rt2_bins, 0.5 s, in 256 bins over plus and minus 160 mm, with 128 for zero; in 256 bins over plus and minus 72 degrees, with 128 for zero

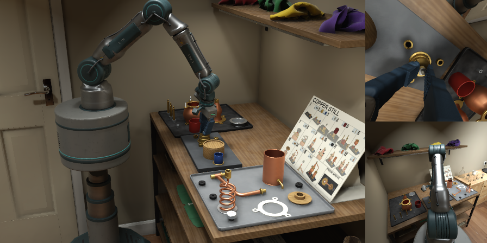R 498 -191 74, -3 22 -97, -21 95 22, 16. Base. Camera -51 -1941 825, 23 90 -36, 97 -25 -2

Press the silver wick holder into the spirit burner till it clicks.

0 128 129 121 128 128 128 233 128 128 128
